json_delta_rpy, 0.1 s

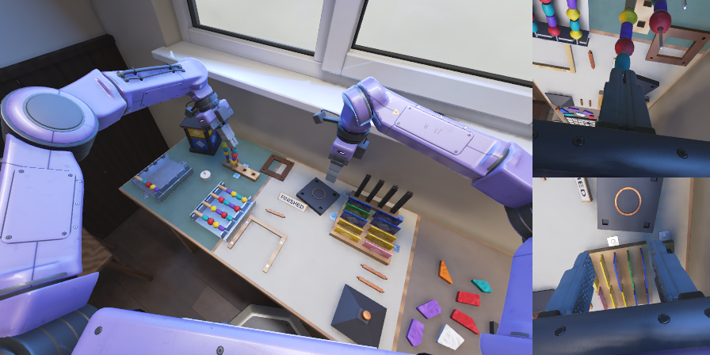R 521 -139 182, -1 0 -100, 91 -42 -1, 60. L 599 179 176, -21 -45 -87, 91 -42 0, 1. Base. Head 7 52. Camera 125 10 625, 61 8 -79, 12 -99 0

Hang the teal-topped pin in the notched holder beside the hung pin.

{"left": {"position": {"x": -8.3, "y": 7.8, "z": 0.3}, "rotation": {"roll": 3.6, "pitch": -1.6, "yaw": -0.1}, "grip": 0.00}}
